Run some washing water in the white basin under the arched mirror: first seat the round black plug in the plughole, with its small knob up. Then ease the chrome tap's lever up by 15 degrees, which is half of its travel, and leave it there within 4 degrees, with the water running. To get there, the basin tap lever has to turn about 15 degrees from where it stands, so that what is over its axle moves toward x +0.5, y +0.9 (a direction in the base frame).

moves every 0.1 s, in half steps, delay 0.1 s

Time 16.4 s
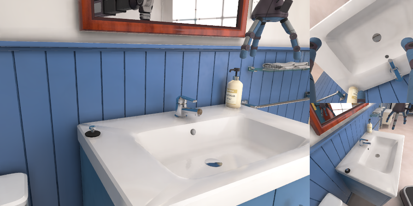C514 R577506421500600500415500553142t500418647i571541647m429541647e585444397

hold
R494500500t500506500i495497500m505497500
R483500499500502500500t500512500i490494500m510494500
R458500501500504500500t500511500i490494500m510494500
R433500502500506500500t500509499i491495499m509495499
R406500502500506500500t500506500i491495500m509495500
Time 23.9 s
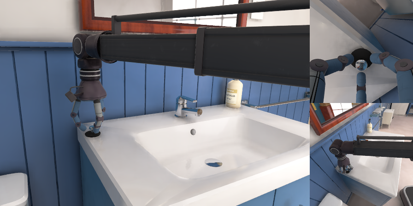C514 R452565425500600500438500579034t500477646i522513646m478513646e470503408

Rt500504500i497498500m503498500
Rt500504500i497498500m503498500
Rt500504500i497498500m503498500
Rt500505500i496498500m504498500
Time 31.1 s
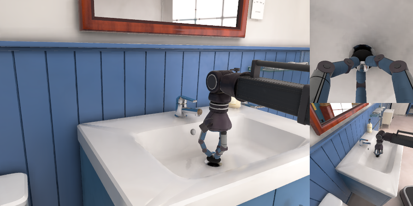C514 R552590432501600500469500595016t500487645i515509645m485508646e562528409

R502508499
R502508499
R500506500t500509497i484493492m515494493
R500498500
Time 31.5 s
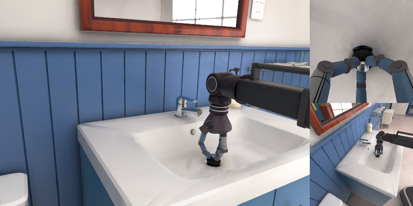C514 R553591432501600500469500595016t500487645i515509645m485508645e562530409

hold
Rt500508496
hold
hold
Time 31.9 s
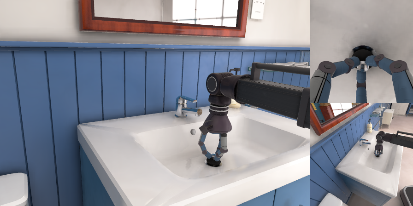C514 R553591432501600500469500595016t500487646i515509645m485509646e562530409

Rt500495498i504502499m496502499
Rt500494499
Rt500494498i504503499m496502499
R500500500t500491501i504503499m496503499
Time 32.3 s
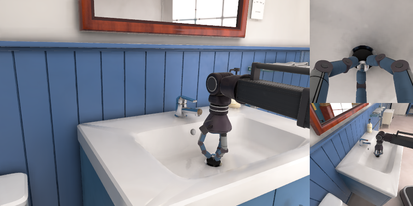C514 R553591432501600500469500595021t500484645i517510645m483510645e562530409

Rt500488503i507504501m494504501
Rt500486503i508504502m492505502
Rt500487502m493504502
Rt500488500i504502501
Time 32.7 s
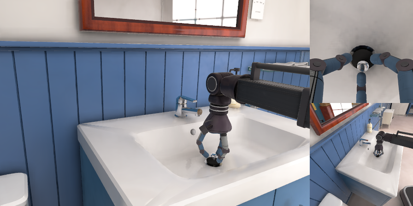C514 R552591432501600500469500595040t500471647i524514645m476514646e562530409

Rt500489500
Rt500489499
Rt500489499
hold
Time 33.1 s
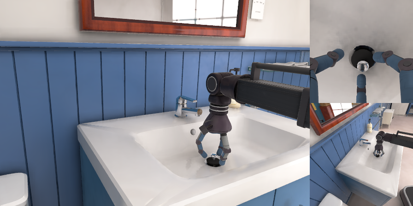C514 R552591432501600500469500595056t500456647i527516646m472516647e562530409

hold
Rt500498500
R500494500
R500482500e500482500
